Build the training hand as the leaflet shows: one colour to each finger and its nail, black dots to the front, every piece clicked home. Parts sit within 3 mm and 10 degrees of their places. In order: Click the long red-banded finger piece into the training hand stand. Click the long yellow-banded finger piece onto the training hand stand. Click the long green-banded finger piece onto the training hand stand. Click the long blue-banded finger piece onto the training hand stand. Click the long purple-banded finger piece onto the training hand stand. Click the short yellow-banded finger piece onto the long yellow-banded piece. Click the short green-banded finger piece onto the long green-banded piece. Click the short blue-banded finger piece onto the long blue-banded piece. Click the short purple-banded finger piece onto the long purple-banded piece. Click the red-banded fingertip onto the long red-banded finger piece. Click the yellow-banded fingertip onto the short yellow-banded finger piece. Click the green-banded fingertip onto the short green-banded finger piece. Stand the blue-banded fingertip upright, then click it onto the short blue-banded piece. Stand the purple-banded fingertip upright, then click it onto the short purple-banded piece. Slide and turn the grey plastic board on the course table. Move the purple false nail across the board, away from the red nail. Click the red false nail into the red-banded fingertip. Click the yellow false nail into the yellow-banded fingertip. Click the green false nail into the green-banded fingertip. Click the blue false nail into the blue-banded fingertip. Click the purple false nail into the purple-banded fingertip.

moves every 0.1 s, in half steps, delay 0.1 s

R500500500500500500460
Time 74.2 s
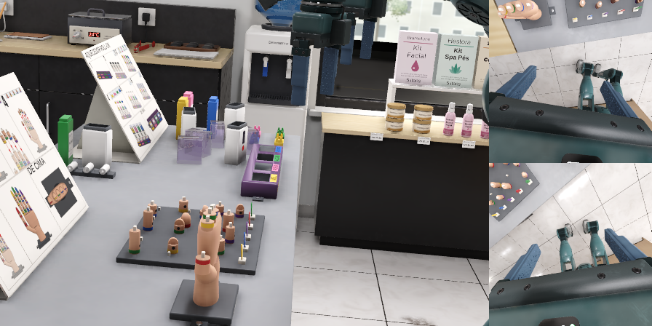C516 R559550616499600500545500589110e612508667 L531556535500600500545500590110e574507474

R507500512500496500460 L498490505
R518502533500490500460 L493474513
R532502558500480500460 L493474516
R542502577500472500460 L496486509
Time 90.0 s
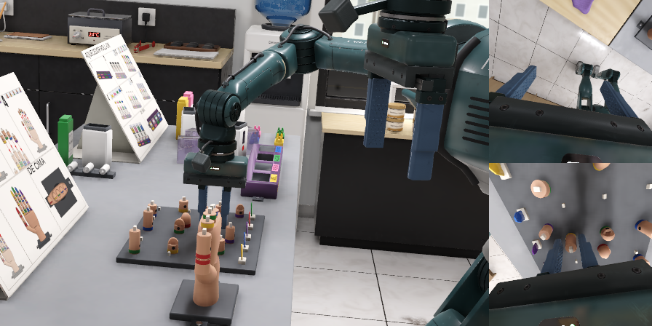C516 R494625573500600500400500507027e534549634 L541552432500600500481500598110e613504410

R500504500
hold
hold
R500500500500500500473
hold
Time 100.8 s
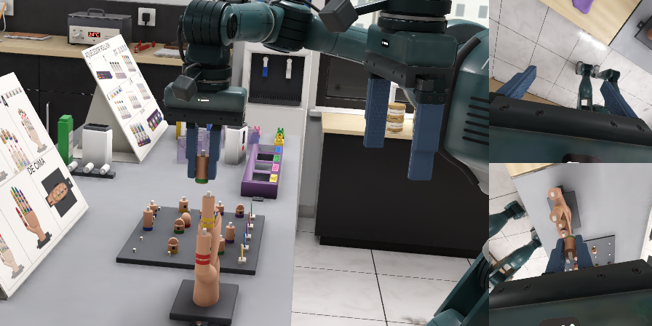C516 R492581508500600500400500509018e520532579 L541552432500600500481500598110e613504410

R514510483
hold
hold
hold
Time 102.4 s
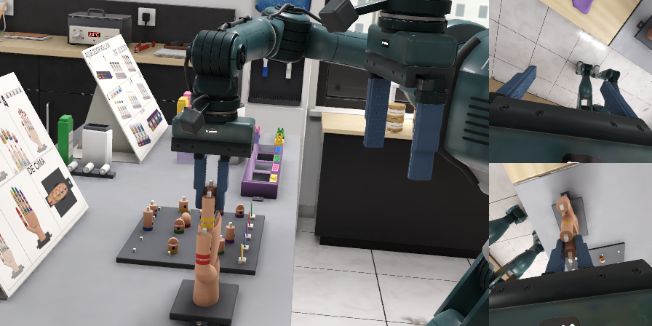C516 R494591505500600500401500511018e519536575 L541552432500600500481500598110e613504410

R498518501
hold
R498512501
R498508501
R498502501
R498498501
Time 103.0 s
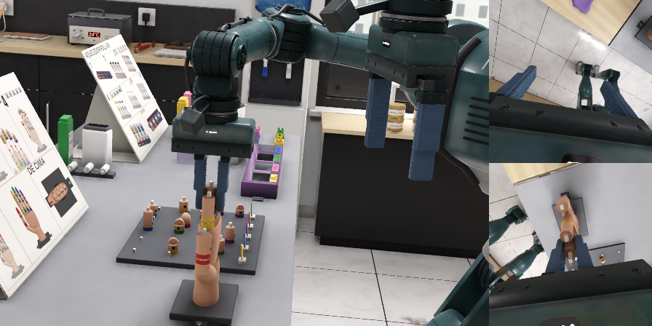C516 R494591505500600500401500511018e519536575 L541552432500600500481500598110e613504410

hold
hold
R498496501
hold
hold
R500500500500500500500
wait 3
R500500500500500500510
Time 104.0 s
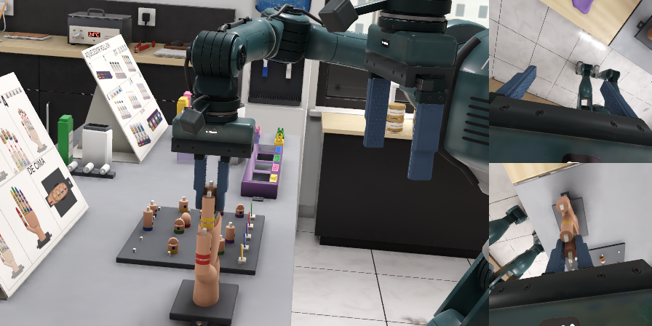C516 R494591505500600500401500511018e519536576 L541552432500600500481500598110e613504410

R500500500500500500509
hold
hold
R500488500
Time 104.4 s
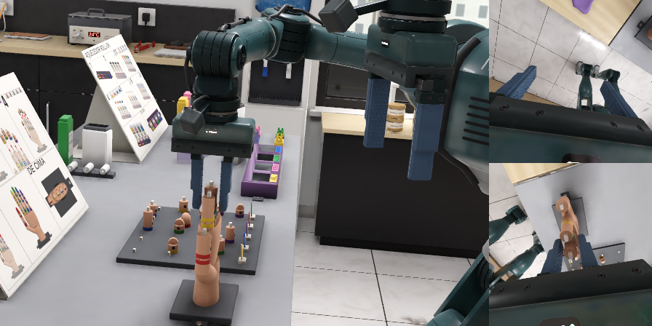C516 R494591505500600500401500511027e519536576 L541552432500600500481500598110e613504410

R500458500
R496432509
R487422530
R475440559
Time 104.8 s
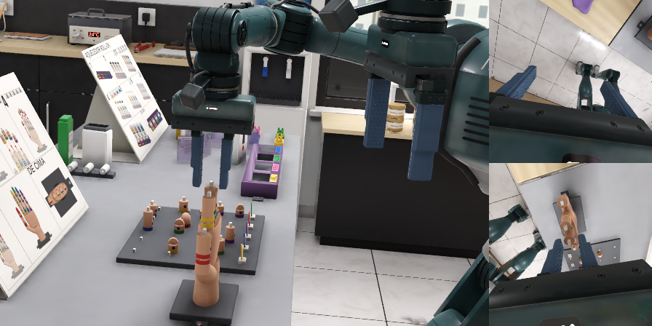C516 R493581506500600500401500511027e520533576 L541552431500600501481500598110e613504410

R464478588e498486567
R458518605e499506585
R456540611e500520587
R458548610e504526582
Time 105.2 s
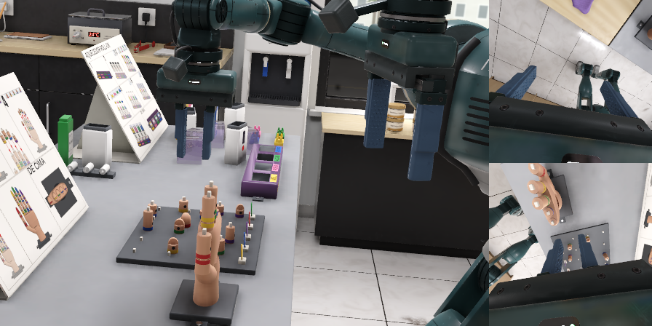C516 R485579525500600500401500511027e520530590 L541552432500600501481499598110e613504410

R459554607
R459558605
R458562603502498499500
R459564600
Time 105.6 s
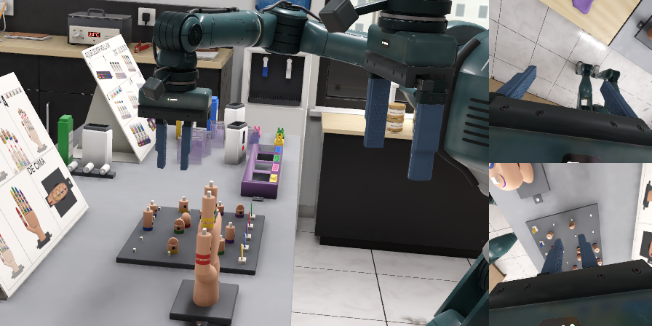C516 R476590548500600500401500510027e521537606 L541552432500600501481500598110e613504410

R462568596500500500500e514526547
R464570593
R468568584
R474564565
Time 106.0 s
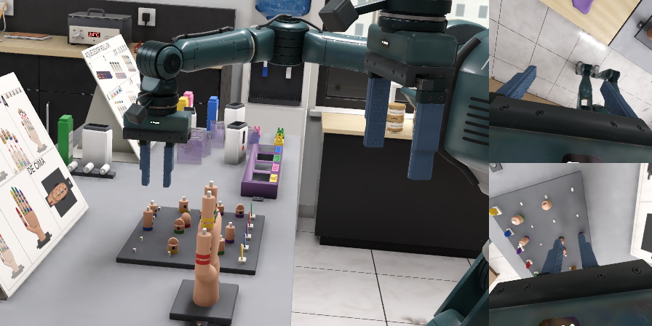C516 R467607570500600500401500510027e524545618 L541552432500600500481500598110e613504410

R482554542
R490538524
R496518509
hold
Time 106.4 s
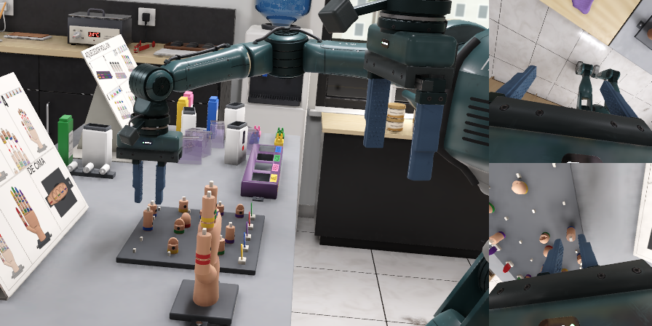C516 R464615576500600500401500510027e525549619 L541552432500600500481500598110e613504410

hold
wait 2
R502514499500496500500
R502530499500494500500
R500540500
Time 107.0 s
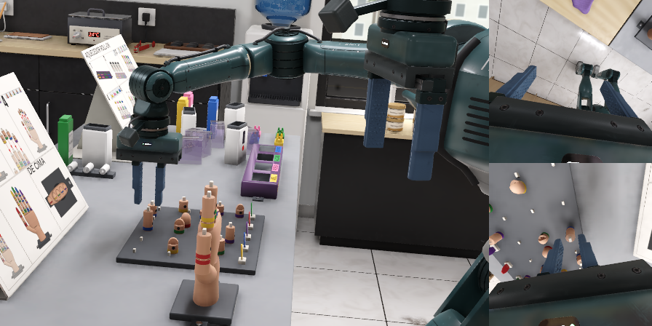C516 R464616576500600500400500509027e525550619 L541552432500600500481500598110e613504410

R500540500500498500500
R500536500
R500528500
R500516500
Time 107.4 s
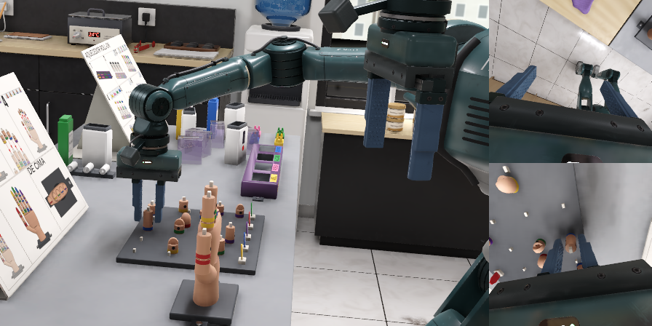C516 R464624576500600500400500507027e525554618 L541552432500600500481500598110e613504410

hold
hold
hold
R500498500500500500473
